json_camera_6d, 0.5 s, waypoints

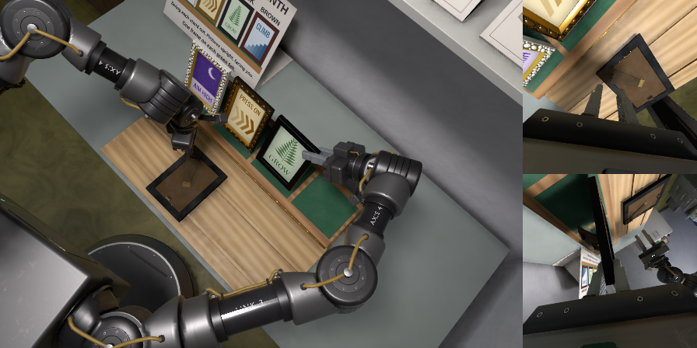R 119 -51 975, -75 -27 61, -64 50 -58, 15. L -188 -81 1053, -8 33 94, -15 93 -34, 26. Base. Camera 1108, 8 -33 -94
{"right": {"position": [0.119, -0.051, 0.975], "rotation": [0.152, 0.822, 0.549, -0.643, 0.504, -0.576], "gripper": 0.015}, "left": {"position": [-0.188, -0.081, 1.053], "rotation": [0.986, 0.164, 0.021, -0.147, 0.929, -0.341], "gripper": 0.026}, "base": [0.000, 0.000, 0.000]}

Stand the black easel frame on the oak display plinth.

{"right": {"position": [0.121, -0.054, 0.976], "rotation": [0.156, 0.818, 0.554, -0.644, 0.510, -0.571], "gripper": 0.000}, "left": {"position": [-0.188, -0.080, 1.052], "rotation": [0.986, 0.163, 0.021, -0.147, 0.929, -0.340], "gripper": 0.026}, "base": [0.000, 0.000, 0.000]}
